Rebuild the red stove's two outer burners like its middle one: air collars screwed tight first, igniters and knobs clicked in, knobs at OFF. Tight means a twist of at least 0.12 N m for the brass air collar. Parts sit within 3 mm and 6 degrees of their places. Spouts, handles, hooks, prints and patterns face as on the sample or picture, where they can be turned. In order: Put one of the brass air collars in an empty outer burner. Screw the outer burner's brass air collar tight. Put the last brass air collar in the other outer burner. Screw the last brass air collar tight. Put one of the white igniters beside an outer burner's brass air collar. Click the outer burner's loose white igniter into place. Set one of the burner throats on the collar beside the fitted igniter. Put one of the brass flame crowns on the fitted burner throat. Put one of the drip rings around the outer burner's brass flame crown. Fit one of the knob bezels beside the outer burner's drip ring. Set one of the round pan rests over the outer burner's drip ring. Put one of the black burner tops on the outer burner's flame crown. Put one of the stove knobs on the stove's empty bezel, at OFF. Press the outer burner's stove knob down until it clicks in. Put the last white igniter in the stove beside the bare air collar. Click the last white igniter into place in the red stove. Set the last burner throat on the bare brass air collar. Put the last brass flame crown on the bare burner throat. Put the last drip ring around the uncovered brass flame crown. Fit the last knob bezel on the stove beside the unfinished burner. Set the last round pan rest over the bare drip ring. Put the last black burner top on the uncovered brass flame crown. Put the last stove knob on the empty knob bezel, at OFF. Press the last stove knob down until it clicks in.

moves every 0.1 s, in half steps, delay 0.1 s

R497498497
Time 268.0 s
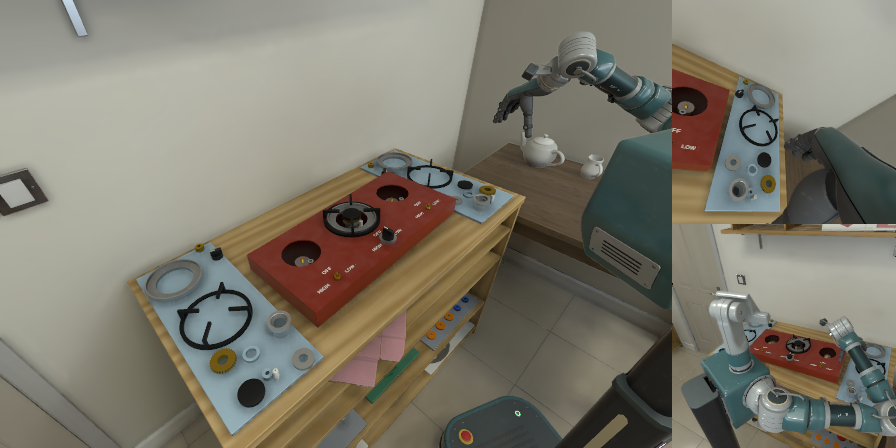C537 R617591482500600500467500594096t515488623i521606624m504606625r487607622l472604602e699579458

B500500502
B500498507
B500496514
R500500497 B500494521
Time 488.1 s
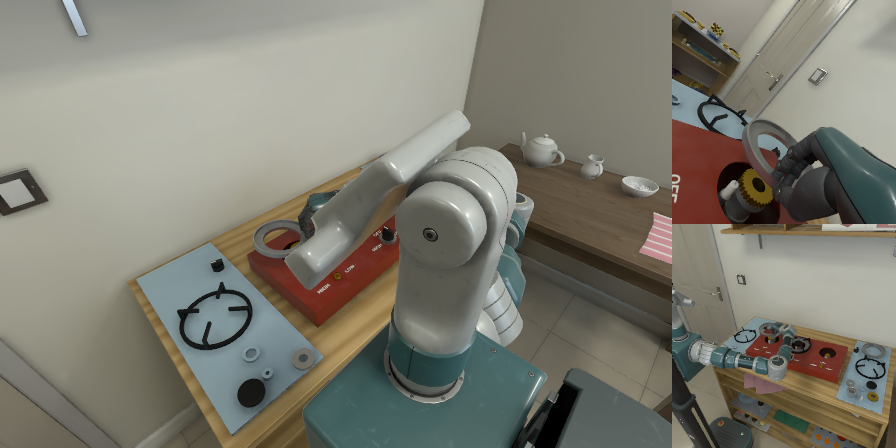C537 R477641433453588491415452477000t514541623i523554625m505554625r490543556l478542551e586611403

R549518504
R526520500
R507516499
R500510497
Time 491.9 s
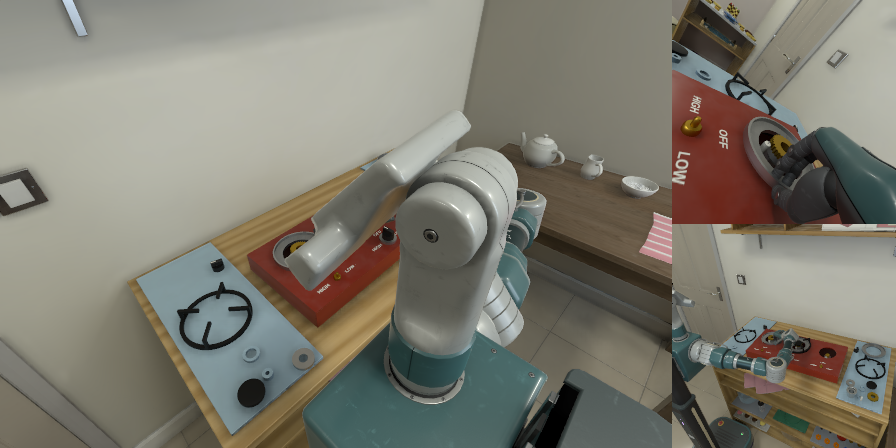C537 R486652433464593495410464475003t514539623i523557626m505557626r490543556l478542551e591608400

Rt500495500m500503499
Rt500495500
Rt500495500i500500501m500501500
R499496498i500499500m500499500
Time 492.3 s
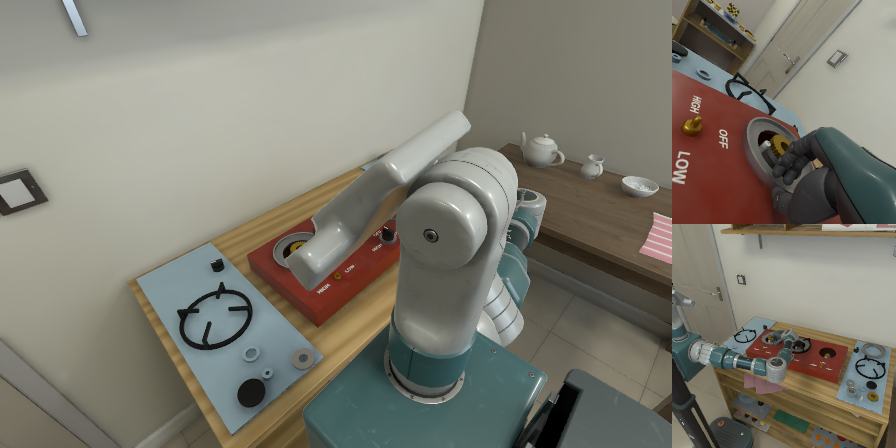C537 R486652433464593495410464475009t514536622i523560625m505560625r490543556l478542551e591608400

R499484498t500495501
R498468494
R498458481500498500500t500500501i500501500m501500500r500500503l500499501
R493456462500494497500m501501500r500499504l500498505
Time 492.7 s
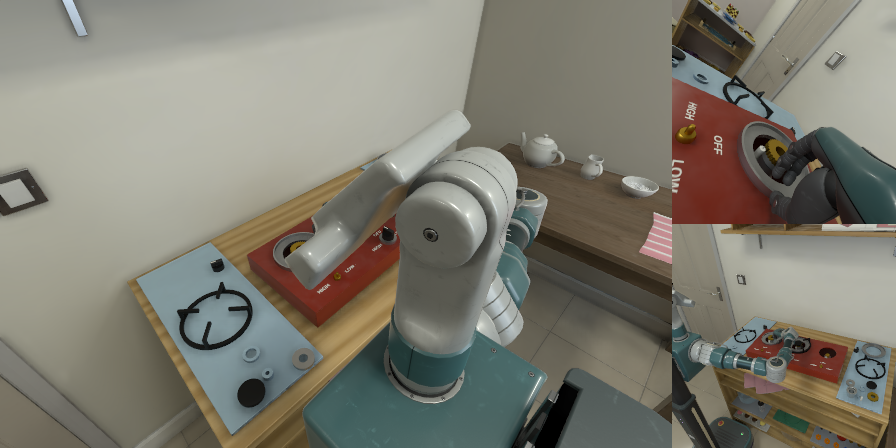C537 R485648433465593495410464475013t514531623i523559625m505559625r490543556l478542551e591608400

R488466433502486493500t501502501r500496505l500499504
R483476408503478490500r500498505l501499506
R480488395503472488500r500500504
R479496391504470486500r500501503l501499504
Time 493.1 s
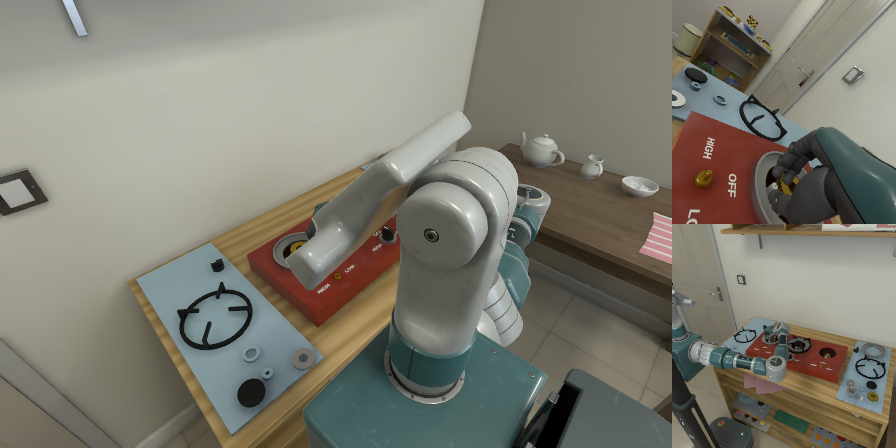C537 R483642418471595492412470464012t515533624i523560625m506560625r490540562l478540556e591606400

R479502391506470488500r500500502l500500502
R479506391506472488500r500500502
R479512391506472488500r500499501l500500501
R481518393506470488500e451522522
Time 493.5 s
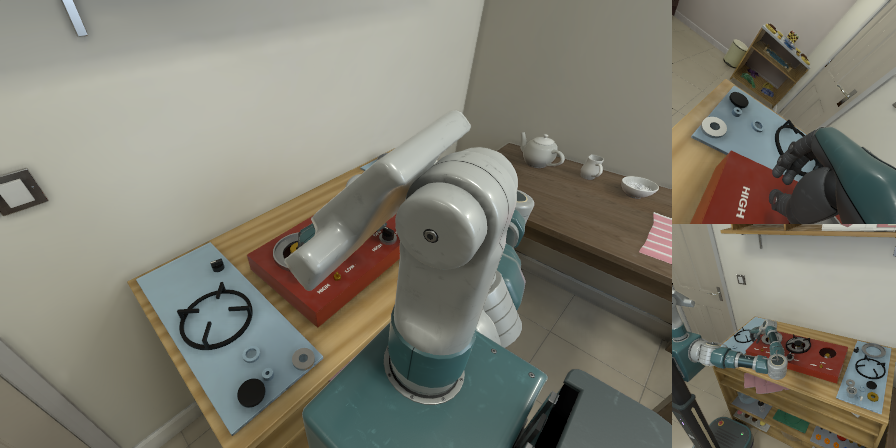C537 R479643394482598492420481444012t515533624i523560625m506560625r490541565l478539559e585610404

R481522393508470488500e443524522
R482528394508472488500e435528521
R483538396507472489500e430534518
R484548406508472491500e426536513
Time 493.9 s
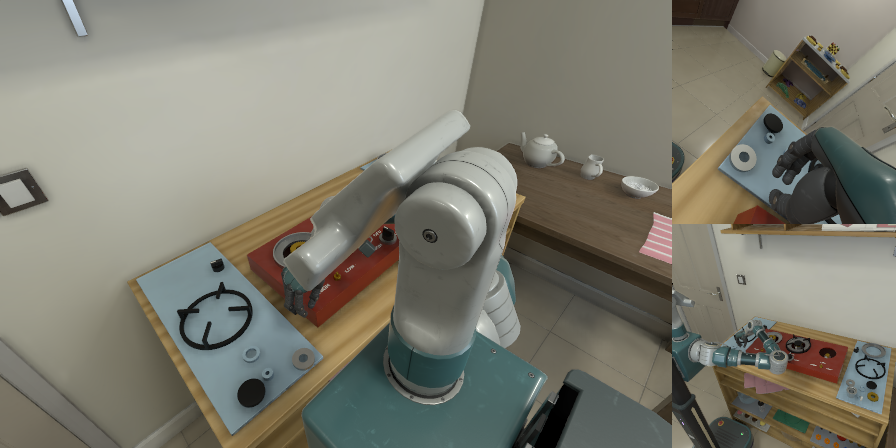C537 R475649372493600495433492427012t515533624i523560625m506560625r490540566l478539560e572615409

R486558422509476493500
R491558443506482495500
R497544467503490498500
R500528487
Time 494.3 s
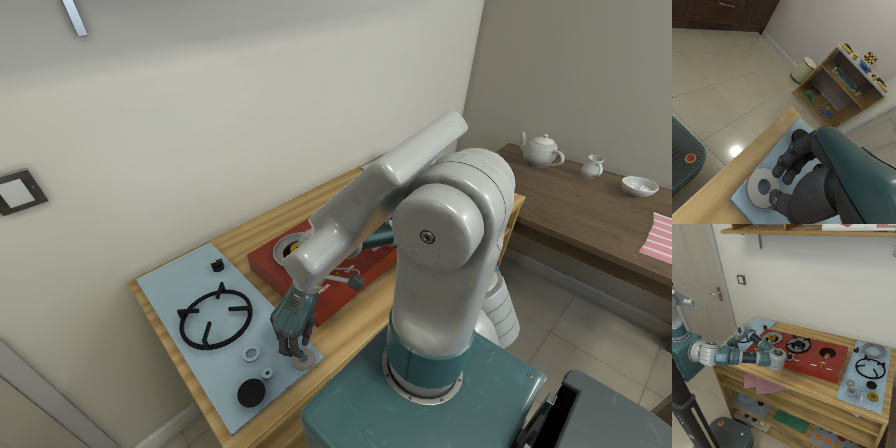C537 R473661357499600499445499416012t515533624i523560625m506560625r490540566l478539560e558623410

hold
R500502497
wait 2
Rt500499501i501502501
Rt499492502i500511503m500495496
Rt499477503i498526503m499484480
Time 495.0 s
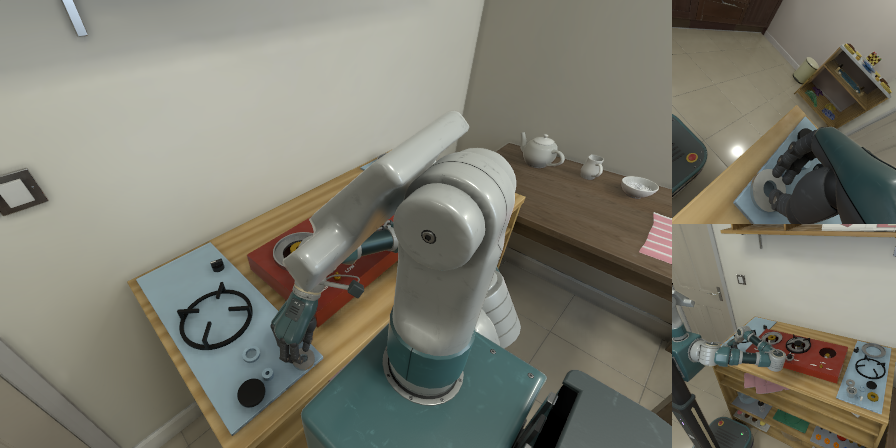C537 R473663357499600500446499416012t515533624i523561625m506560625r490540566l478539560e557625410

Rt500464500i495536500m500484464
Rt501463497i492533496m500490458
Ri494520495m501498474
Rm501499488
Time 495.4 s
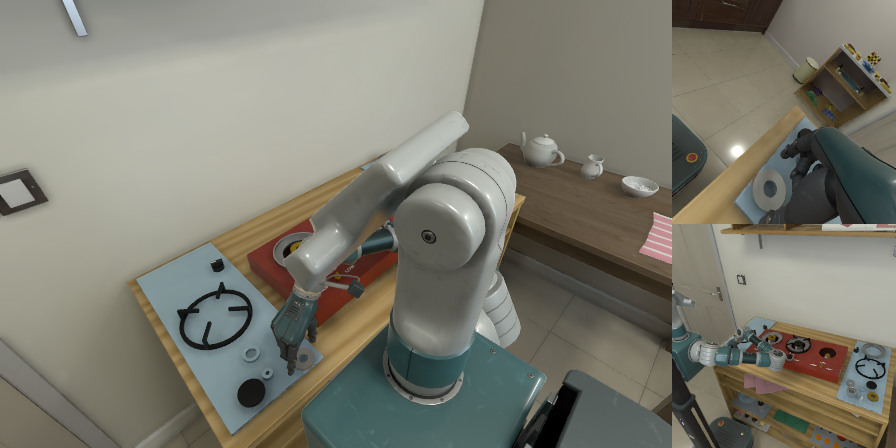C537 R473663357499600500446499416055t515500626i519597627m505543589r490540566l478539560e557625410

Rm500500495
Ri499503499m500501496
hold
hold
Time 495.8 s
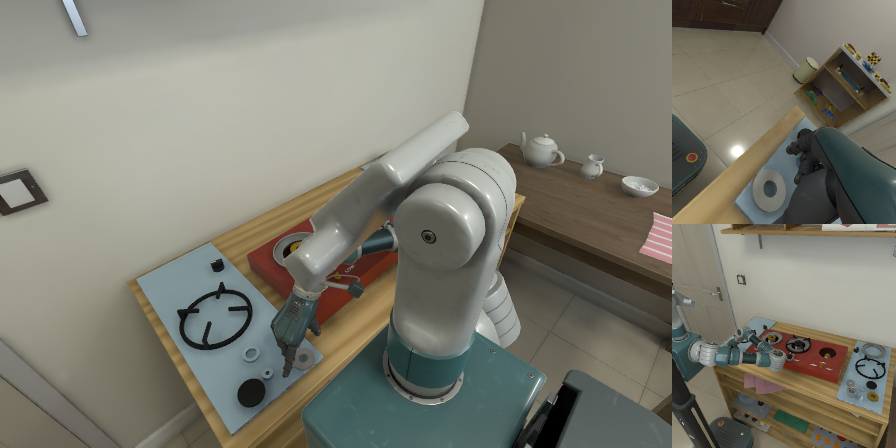C537 R473663357499600500446499416069t515488623i516603625m506543575r490540566l478539560e557625410

hold
Rt500506501i500498500
Rt500511501i500493501
R500502497t500514500i500488501
